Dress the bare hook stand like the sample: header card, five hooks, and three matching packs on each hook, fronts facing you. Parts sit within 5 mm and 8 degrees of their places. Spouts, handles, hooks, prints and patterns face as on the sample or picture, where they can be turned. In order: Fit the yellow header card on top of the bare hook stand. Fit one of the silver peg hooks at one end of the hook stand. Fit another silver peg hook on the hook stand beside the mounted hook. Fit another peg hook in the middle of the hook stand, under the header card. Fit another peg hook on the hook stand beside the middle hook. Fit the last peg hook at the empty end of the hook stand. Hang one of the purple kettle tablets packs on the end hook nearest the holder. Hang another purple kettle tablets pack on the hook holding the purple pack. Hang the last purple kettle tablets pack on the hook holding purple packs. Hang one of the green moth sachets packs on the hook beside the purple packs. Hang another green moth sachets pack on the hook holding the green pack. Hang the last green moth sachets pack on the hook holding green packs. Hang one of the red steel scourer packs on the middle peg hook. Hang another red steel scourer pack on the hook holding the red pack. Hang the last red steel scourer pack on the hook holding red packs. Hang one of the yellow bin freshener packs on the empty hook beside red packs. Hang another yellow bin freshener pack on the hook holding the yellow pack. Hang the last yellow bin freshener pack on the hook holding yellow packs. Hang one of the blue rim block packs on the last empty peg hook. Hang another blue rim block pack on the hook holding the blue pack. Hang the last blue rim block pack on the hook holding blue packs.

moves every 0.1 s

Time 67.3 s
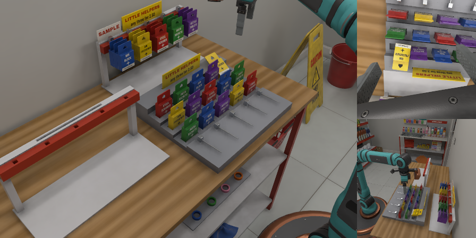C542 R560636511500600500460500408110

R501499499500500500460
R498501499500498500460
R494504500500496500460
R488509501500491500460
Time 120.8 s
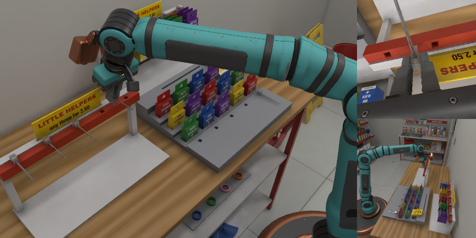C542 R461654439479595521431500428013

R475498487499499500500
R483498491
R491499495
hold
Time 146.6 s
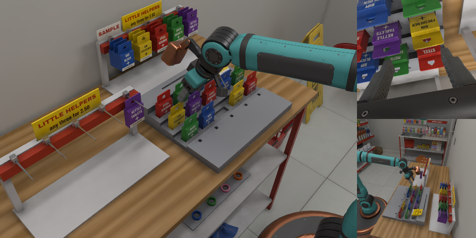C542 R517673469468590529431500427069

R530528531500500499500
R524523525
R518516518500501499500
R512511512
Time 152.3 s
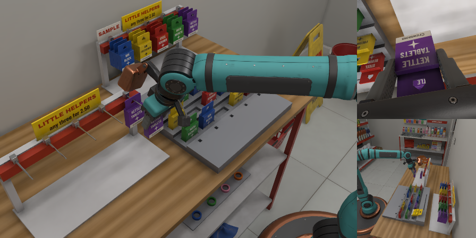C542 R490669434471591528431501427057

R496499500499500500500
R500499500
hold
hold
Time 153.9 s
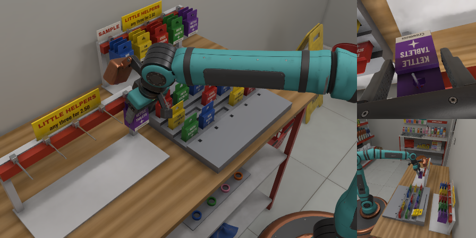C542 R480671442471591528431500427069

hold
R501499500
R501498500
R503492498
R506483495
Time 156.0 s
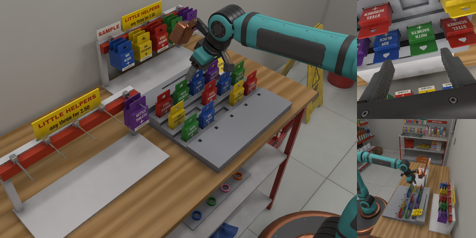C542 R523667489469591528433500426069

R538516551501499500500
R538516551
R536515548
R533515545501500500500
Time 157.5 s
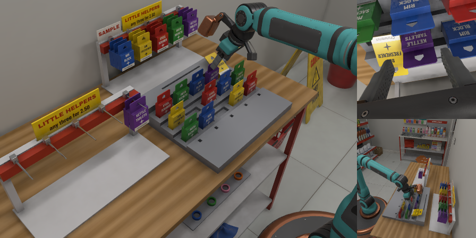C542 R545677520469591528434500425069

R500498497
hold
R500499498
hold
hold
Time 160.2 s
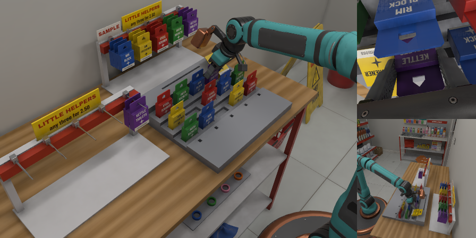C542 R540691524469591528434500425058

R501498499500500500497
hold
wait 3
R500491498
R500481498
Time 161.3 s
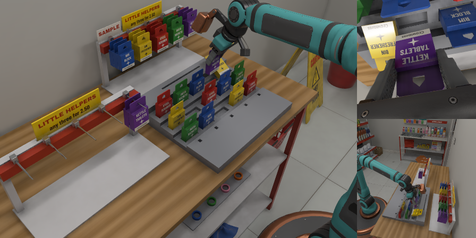C542 R539674524469591528434500425057

R494444486
R489453476
R483468463
R478481453
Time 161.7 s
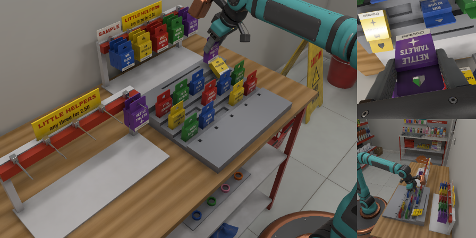C542 R535659515469591528434500425057

R474494446
R472501442
R472506441499501500500
R472506441
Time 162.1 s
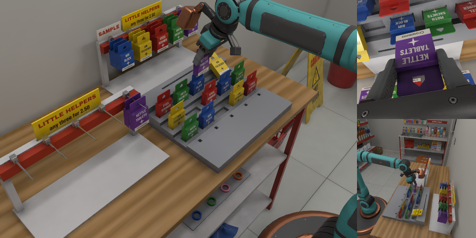C542 R526659495469591528433500426057

R472507441
R471506441
R471507441
R470507441
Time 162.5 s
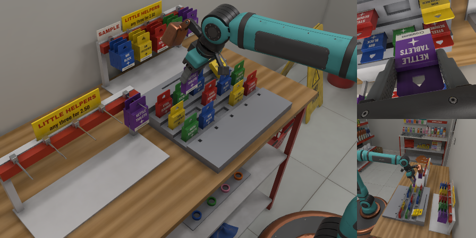C542 R515662474470591528433500426057

R470507442499501500500
R469507442
R469506442
R468507443
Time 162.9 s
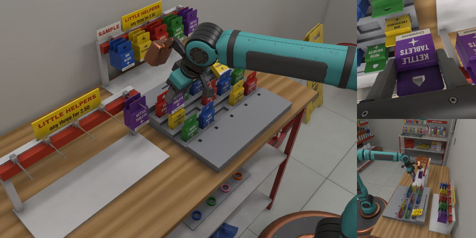C542 R505665453470591528432500427057

R468506447
R469506452499500500500
R471505461
R475504470
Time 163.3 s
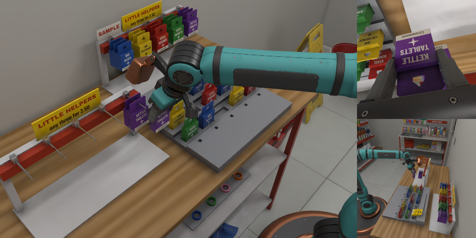C542 R494667437471591528432500427057

R480503482
R485502491
hold
R497498500
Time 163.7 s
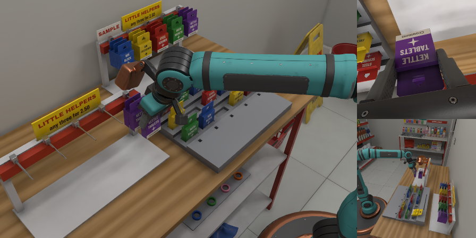C542 R489668433471592527432500427057

hold
hold
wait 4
R502499501
hold
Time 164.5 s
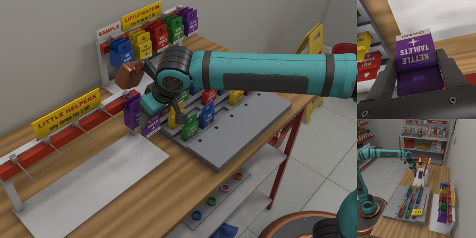C542 R489668434470592527432500427057

hold
hold
hold
R497499503
R493499506
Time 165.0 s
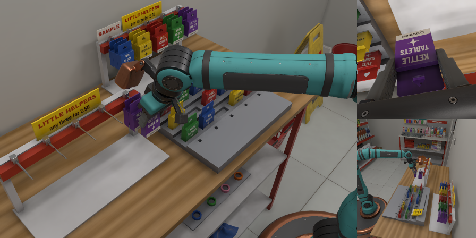C542 R488668434470592527432500427057

R489501510500501500500
R489502511
R491503510
R494502507
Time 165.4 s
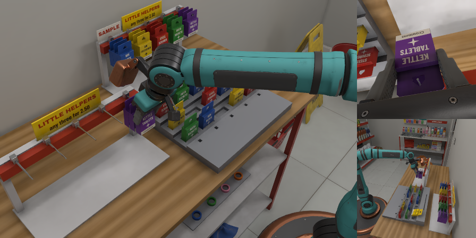C542 R484669438471592527431500427057

R497501504
hold
hold
R501499500
hold
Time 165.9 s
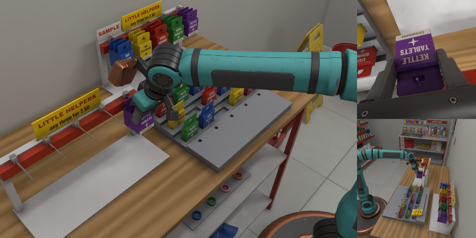C542 R483670439471592528431500427057

R501499500500500500512
hold
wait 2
R501498499
R504491497
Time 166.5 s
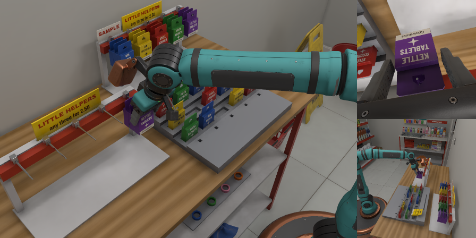C542 R483670439471592528431500427069

R507482495
R512473492
R516470492
R522478496501500501500
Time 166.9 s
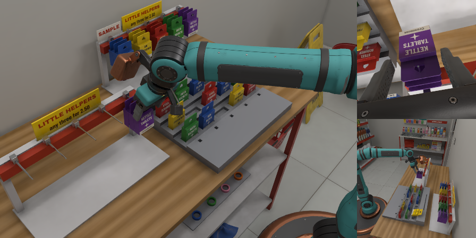C542 R487662436471592528431500427069

R528491502
R535510510502500502500
R541525517502500502500
R545535521502500502500
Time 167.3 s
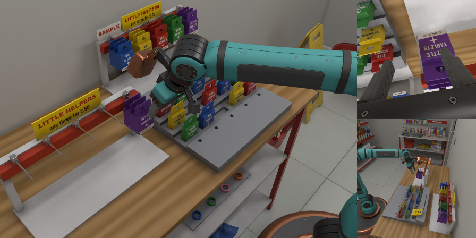C542 R498664439469590529431500427069

R547539522502500502500
R546539522503500502500
R544537521503500502500
R538532518502500502500
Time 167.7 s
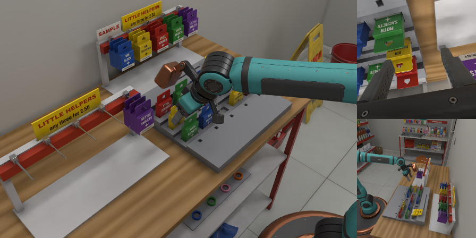C542 R514678448466589532431500427069

R532526515502500502500
R524519511
R517512507
R509506504
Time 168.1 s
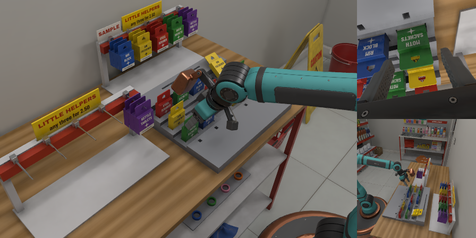C542 R523686452465587533432500427069

hold
hold
hold
R499504501
R497510504
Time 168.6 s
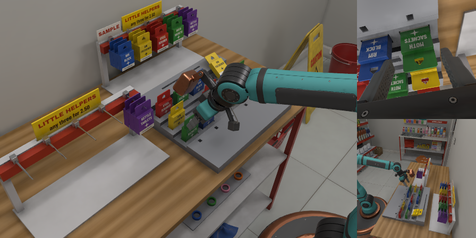C542 R523687453465587533431500427069

R494518507
R492523509501500501500
R491524509
R492522508
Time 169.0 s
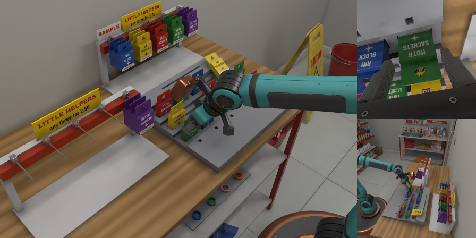C542 R520694456464587534431500427069

R494516506
R496512504
hold
hold
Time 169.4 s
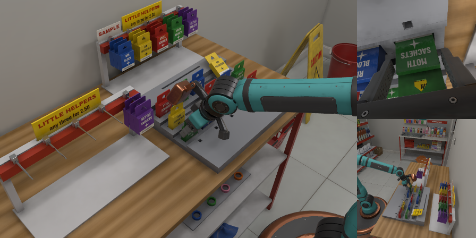C542 R518699457464587534431500427069

R501499500
R501499500500500500497
hold
R500499500500500500497
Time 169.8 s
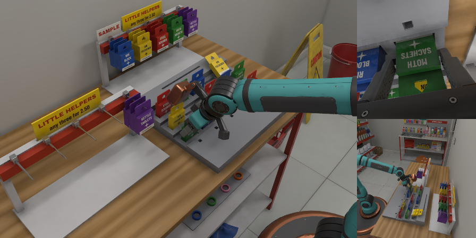C542 R519699458464587534431500427066

hold
R500499499500500500497
R501499499
R501499499500500500497
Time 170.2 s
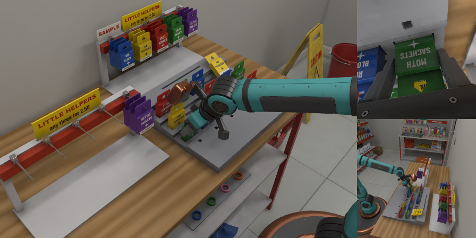C542 R518699458464587534431500427060

hold
R501499500500500500497
hold
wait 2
R501491500
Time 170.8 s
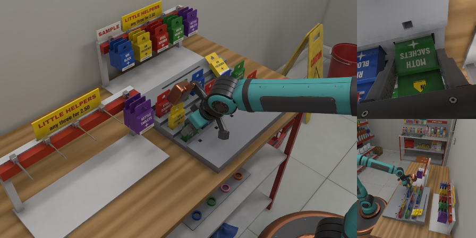C542 R518699458464587534431500427057

R500482499
R498469497
R494460493
R485456486
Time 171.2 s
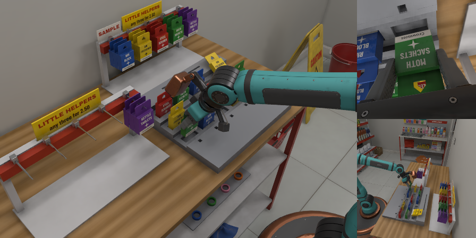C542 R517689456464587534431500427057

R476460478
R466469470499500499500
R459477464
R455482461
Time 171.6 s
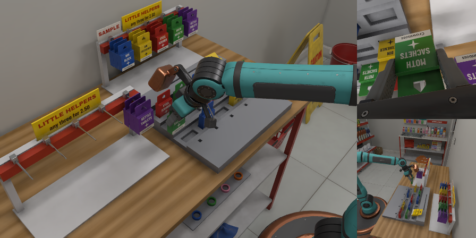C542 R505678445465588533431500427057

R454485459
R454485459
R455486459499500500500
R457486462
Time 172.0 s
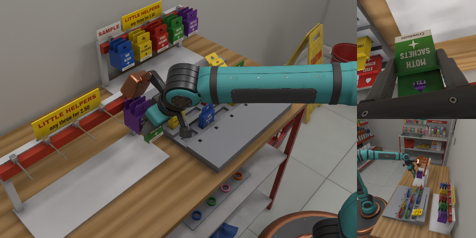C542 R488673431466588533431500428057

R460487465
R467489470
R473491475499500500500
R481493482
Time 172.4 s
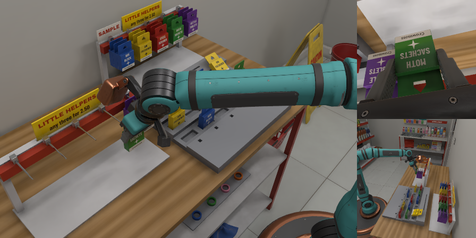C542 R477670420466588533431500428057

R487495488
R493497494
hold
hold
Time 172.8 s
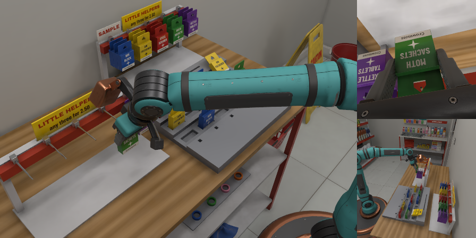C542 R474669418466588532431500428057

hold
R496499506
R490499511501499501500
R483500518
R479501521
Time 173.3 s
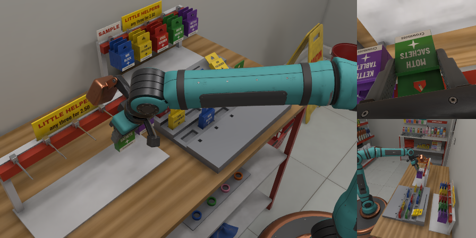C542 R471670421465588533432500427057

R478501523
R479502521
R484503517
R490503512
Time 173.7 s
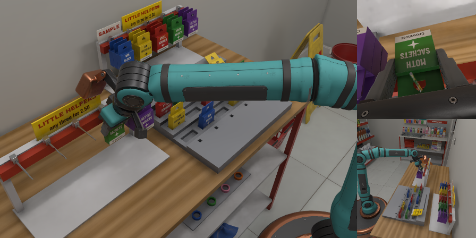C542 R463671428465588532432500427057

R495502507
hold
hold
hold
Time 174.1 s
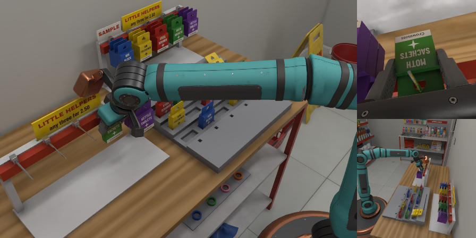C542 R461671430465588533432500427057

R501499500500501500512
hold
hold
hold
R502497500
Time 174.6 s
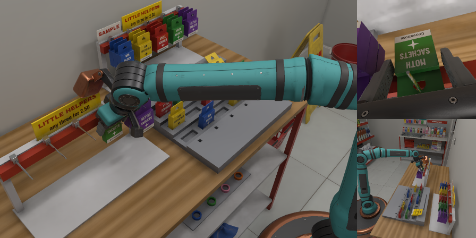C542 R461672430466588533431500428069

R504491497
R507483494
R512470489
R517459485
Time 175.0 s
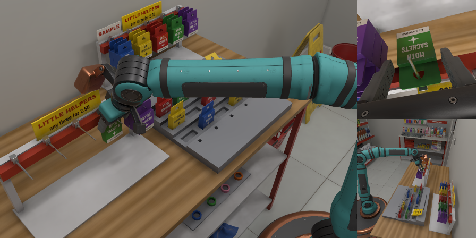C542 R464665428465588533431500428069

R521452483
R524450483
R527457489
R530468496
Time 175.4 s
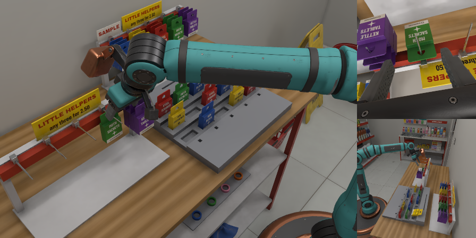C542 R472649422465588533431500428069

R533484506
R537497516
R543507526500500499500
R548513533
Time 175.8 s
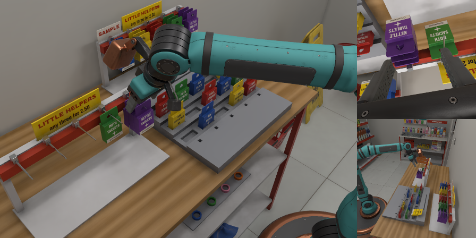C542 R485648429466588533431500427069

R551515538499500499500
R550515540
R549516542
R548516542
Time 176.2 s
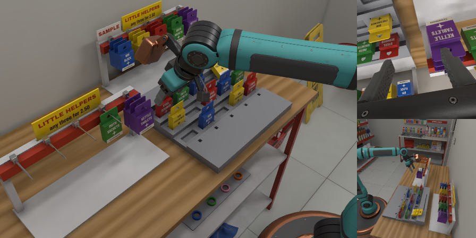C542 R502654444466589532431500427069

R548516544500500499500
R547516544
R546516546500500499500
R544516546500500499500
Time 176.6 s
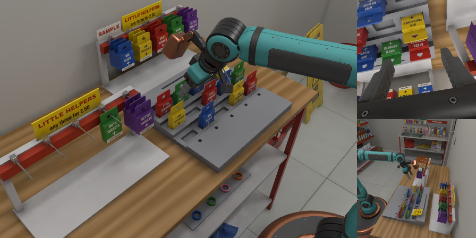C542 R518660460467589531432500427069

R544515547
R543515547
R543516548500501499500
R542516548
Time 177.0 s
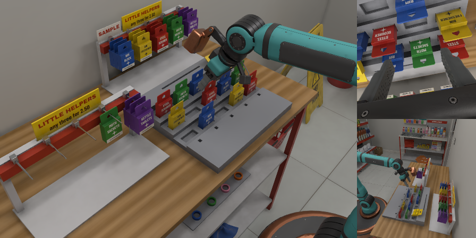C542 R533666477467589531431500427069

R541516549500500499500
R541516549500500499500
R541516550500500499500
R540516551
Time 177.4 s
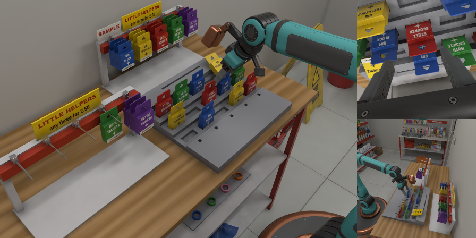C542 R547672495468590530432500427069

R540516551500500499500
R539516550
R538515548
R535513545500501499500
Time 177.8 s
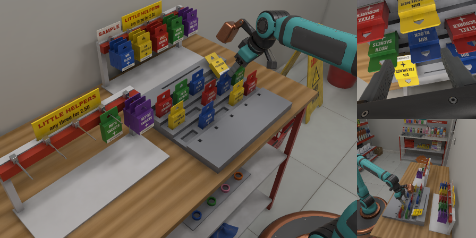C542 R561678512468590529432499427069

R530511538
R524509531500500499500
R518507522500500499500
R512504515500500499500
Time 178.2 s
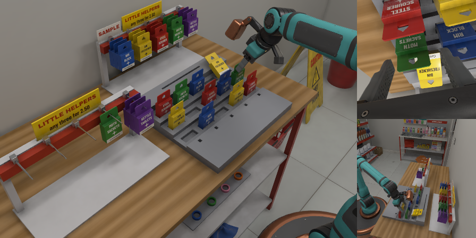C542 R569682523469591529432500427069

R507501508
hold
hold
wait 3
R500499498
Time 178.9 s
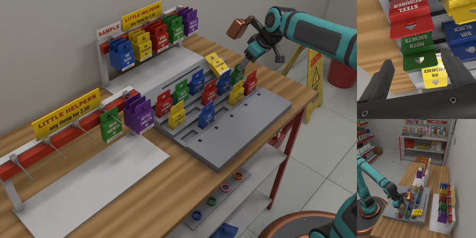C542 R570682525469591529431500427069

R499499497
hold
hold
hold
R499503501
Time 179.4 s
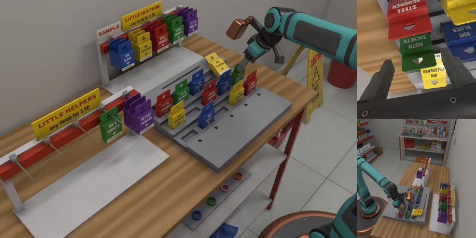C542 R569682525469591529431500427069

R497509503
R494518505
R492524507
R492525507
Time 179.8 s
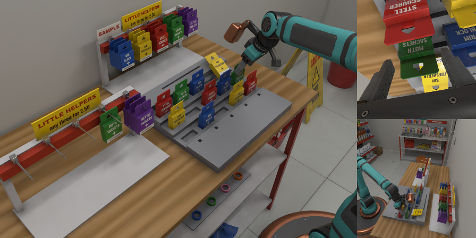C542 R568688527469591529431500427069

R493523506
R495516504
R496510503
R498505501
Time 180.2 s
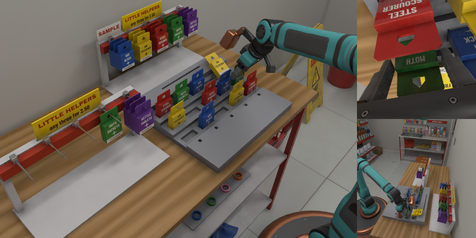C542 R565695529469591529431500427069

R499502500
hold
R500499499500500500497
hold
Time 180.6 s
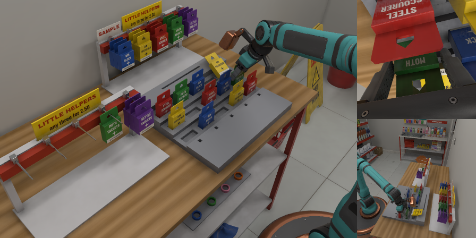C542 R565696529469591529431500427066

R501499499500500500497
hold
R501498498500500500497
hold
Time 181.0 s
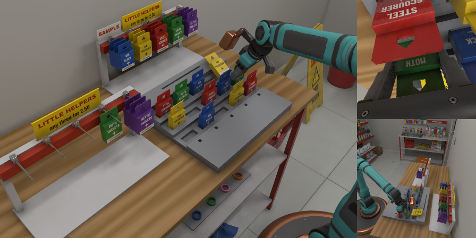C542 R565696529469591529431500427060

R500498499500500500497
hold
R500499499500500500497
hold
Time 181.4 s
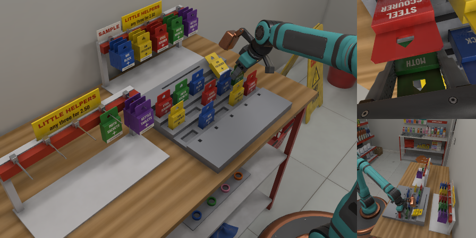C542 R565696529469591529431500427057

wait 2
R501490499
R501480499
R500465499
R500453499
